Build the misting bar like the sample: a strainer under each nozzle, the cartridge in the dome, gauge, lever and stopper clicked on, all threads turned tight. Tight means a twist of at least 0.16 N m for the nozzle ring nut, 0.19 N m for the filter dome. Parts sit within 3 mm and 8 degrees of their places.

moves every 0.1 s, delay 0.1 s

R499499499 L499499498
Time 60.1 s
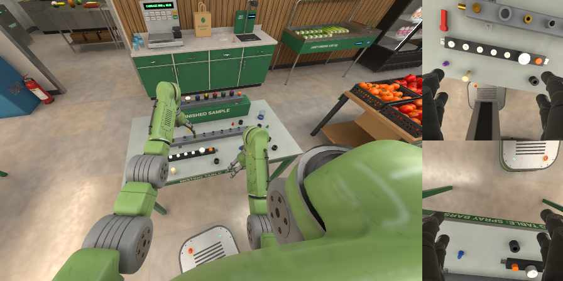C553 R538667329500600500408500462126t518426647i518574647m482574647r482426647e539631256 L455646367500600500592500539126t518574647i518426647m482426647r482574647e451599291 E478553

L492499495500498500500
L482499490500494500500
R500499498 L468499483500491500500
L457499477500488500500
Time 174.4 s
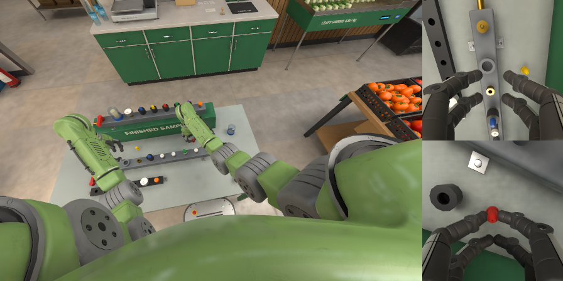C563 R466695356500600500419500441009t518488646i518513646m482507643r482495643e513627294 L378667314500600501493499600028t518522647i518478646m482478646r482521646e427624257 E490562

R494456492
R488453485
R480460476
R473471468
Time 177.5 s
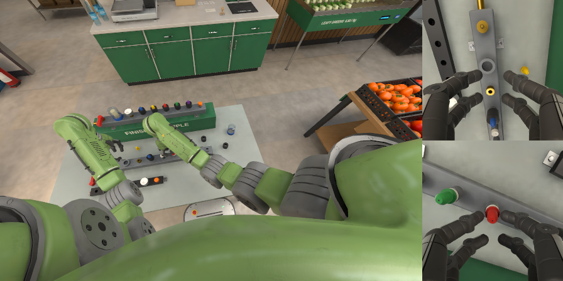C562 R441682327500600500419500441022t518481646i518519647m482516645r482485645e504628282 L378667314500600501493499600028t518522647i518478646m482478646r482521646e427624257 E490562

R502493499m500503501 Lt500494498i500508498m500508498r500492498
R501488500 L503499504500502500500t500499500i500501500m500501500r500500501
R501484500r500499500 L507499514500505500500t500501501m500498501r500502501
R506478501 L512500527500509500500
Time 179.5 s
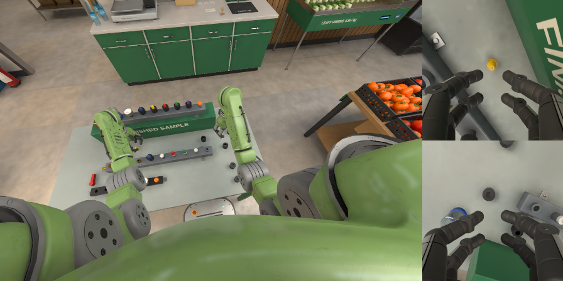C563 R520665348499600500419499441022t518481646i518519647m482519646r482481646e538630278 L386688337501600500531500595026t518521647i518479647m482479647r482521647e425627270 E490562

R554500502
R554500501
R553500499
R554500498
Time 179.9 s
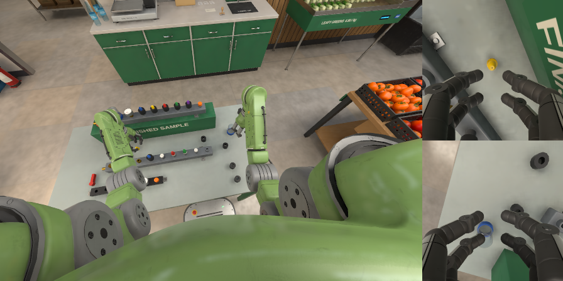C563 R544665349499600500419499441022t518481646i518519647m482519646r482481646e545629277 L386688337501600500531500595026t518521647i518479647m482479647r482521647e425627270 E490562

R554499497
R553499495
R553500494
R553500493
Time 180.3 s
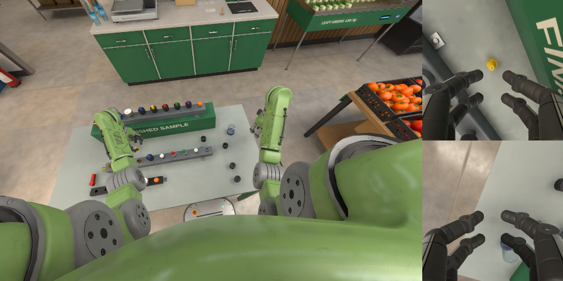C563 R564665348499600500419499441022t518481646i518519647m482519646r482481646e549628277 L386688337501600500531500595026t518521647i518479647m482479647r482521647e425627270 E490562

R553499493
R551499493
R548499492
R540501493
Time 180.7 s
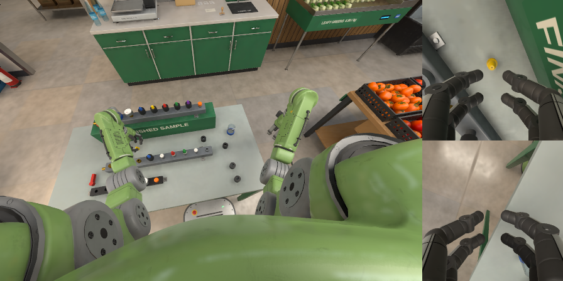C563 R590665345499600500419499441022t518481646i518519647m482519646r482481646e558626279 L386688337500600500531500595026t518521647i518479647m482479647r482521647e425627270 E490562

R529503495
R517504496
R506501498
hold
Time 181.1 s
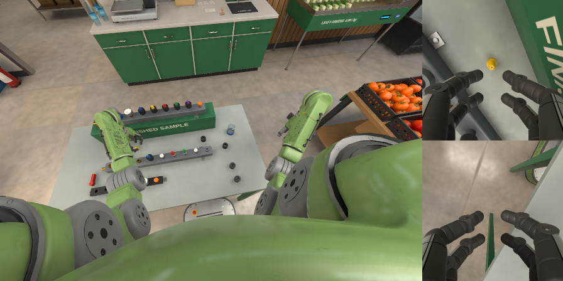C563 R598667344499600500419499441022t518481646i518519647m482519646r482481646e561626280 L386688337500600500531500595026t518521647i518479647m482479647r482521647e425627270 E490562

hold
hold
hold
R499499499 L499500499
hold
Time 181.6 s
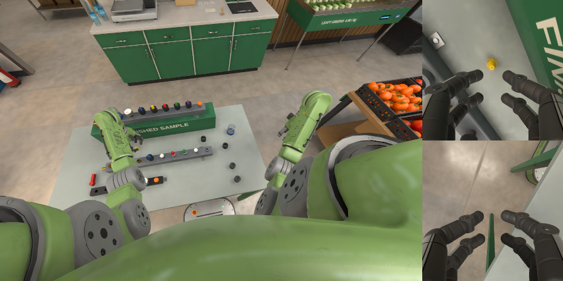C563 R598667344500600500419500441022t518481646i518519647m482519646r482481646e561626280 L386688337500600500531500595026t518521647i518479647m482479647r482521647e425627270 E490562

R499500499
hold
hold
L500507498
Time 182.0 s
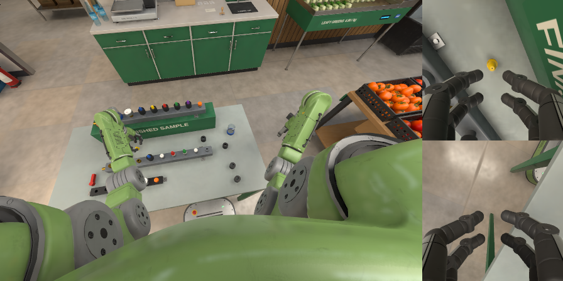C563 R598667344500600500419500441022t518481646i518519647m482519646r482481646e561626280 L386688337500600500531500595026t518521647i518479647m482479647r482521647e425627270 E490562

L500515497500500501500
L500518498
L500516499
L500513499
